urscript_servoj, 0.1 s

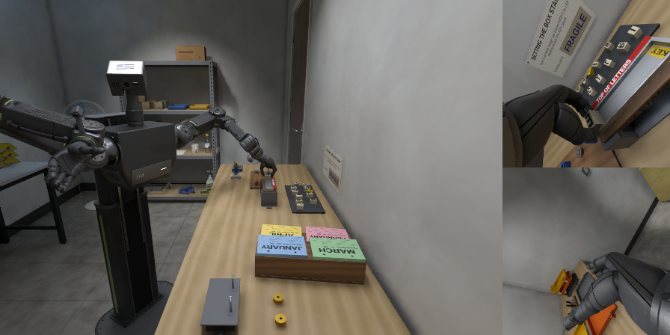R joints 20 128 -9 142 -138 76 35, 437 -428 408, 99 -15 2, -13 -92 -38, 81, tips 13 -10 103, 18 89 104, 3 90 105, -11 90 102, -24 88 86. L joints 34 105 -52 125 47 -65 68, 382 508 107, -13 24 -96, -86 -51 -1, 27, tips 13 -19 104, 20 -59 105, 5 -59 105, -8 -35 49, -18 -34 44. Torso joints 685. Base. Camera 1015 -708 566, -49 82 -29, 86 52 0
servoj([0.3479, 2.2310, -0.1615, 2.4747, -2.4007, 1.3326, 0.6108]) # right
rq_move(0) # right
set_thumb([0.013, -0.010, 0.103]) # right
set_index([0.018, 0.089, 0.104]) # right
set_middle([0.003, 0.090, 0.105]) # right
set_ring([-0.011, 0.090, 0.102]) # right
set_little([-0.024, 0.088, 0.086]) # right
servoj([0.5937, 1.8267, -0.9026, 2.1779, 0.8135, -1.1326, 1.1885]) # left
rq_move(170) # left
set_thumb([0.013, -0.019, 0.104]) # left
set_index([0.020, -0.059, 0.105]) # left
set_middle([0.005, -0.059, 0.105]) # left
set_ring([-0.008, -0.035, 0.049]) # left
set_little([-0.018, -0.034, 0.044]) # left
set_torso([0.685])
set_base([0.000, 0.000, 0.0000])

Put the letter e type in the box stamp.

servoj([0.5936, 1.8269, -0.9029, 2.1780, 0.8126, -1.1327, 1.1887]) # left
rq_move(217) # left
set_thumb([0.013, -0.023, 0.103]) # left
set_index([0.020, -0.056, 0.104]) # left
set_middle([0.005, -0.056, 0.104]) # left
set_ring([-0.008, -0.035, 0.050]) # left
set_little([-0.018, -0.033, 0.046]) # left
